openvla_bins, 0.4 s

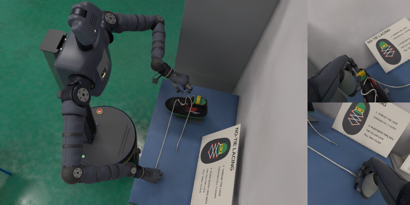R 6 390 1662, 11 30 95, 98 14 -16, 0, tips 18 37 105, 19 52 108, 6 44 71, -10 40 62, -21 39 57. L 172 -50 1650, 36 70 62, -86 -2 52, 4, tips 17 -33 107, 18 -62 108, 6 -43 74, -10 -40 66, -21 -39 59. Base. Camera 1637, 4 -49 -87

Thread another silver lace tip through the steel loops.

128 128 128 128 128 128 0 128 129 127 128 127 127 128 128 125 128 128 126 128 128 126 128 128 128 128 128 128 11 128 128 128 128 128 128 128 128 128 128 128 128 128 128 128 128 128 128
